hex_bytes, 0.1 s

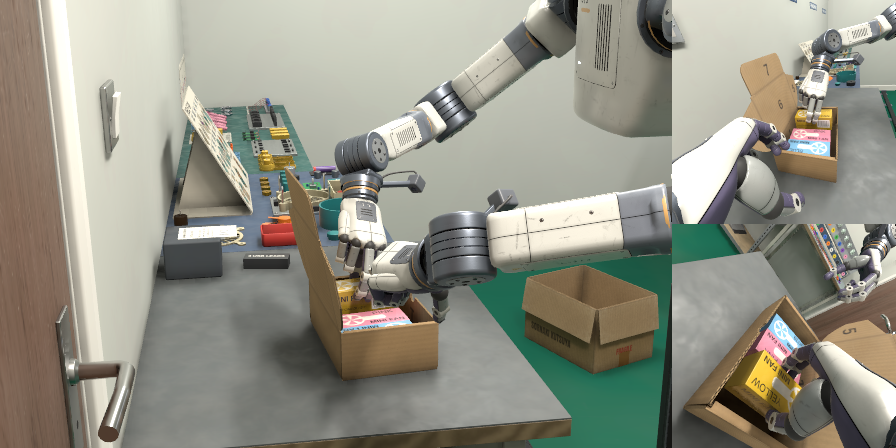R 26 505 1344, -25 97 -6, 23 0 -97, 47, tips 15 18 124, 24 80 125, 6 80 125, -10 43 56, -22 42 51. L 97 429 1081, 16 84 52, 72 26 -64, 57, tips 14 -11 124, 23 -82 126, 6 -83 125, -10 -40 67, -21 -39 60. Base. Camera 582, -1 28 96, 100 2 0

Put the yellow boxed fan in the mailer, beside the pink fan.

81D7FE860800800800AAA80080080080080080080080080080080080080080080080080080080080080067A800800800800800800800800800800800800800800800800800800
